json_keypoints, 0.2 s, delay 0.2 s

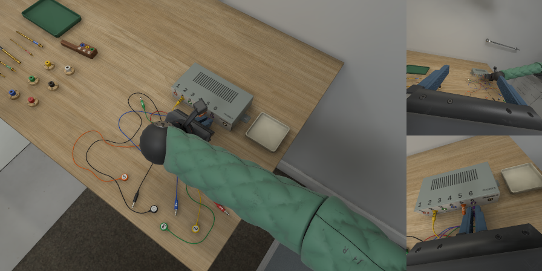R 897 -371 34, 64 -43 -64, -56 -83 1, 7. L 718 145 344, 67 -74 -8, -74 -67 5, 110. Camera 482 -369 734, 47 0 -88, 4 -100 1
{"right": {"points": [820.4, -318.9, 110.1, 904.4, -359.8, 33.7, 889.6, -382.0, 33.9]}, "left": {"points": [637.6, 233.5, 353.6, 669.6, 101.0, 346.8, 765.7, 188.3, 340.6]}}

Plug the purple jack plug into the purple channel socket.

{"right": {"points": [829.5, -325.3, 110.7, 911.9, -368.9, 34.5, 900.8, -385.5, 34.6]}, "left": {"points": [637.1, 234.1, 353.7, 669.1, 101.6, 346.9, 765.2, 188.9, 340.8]}}
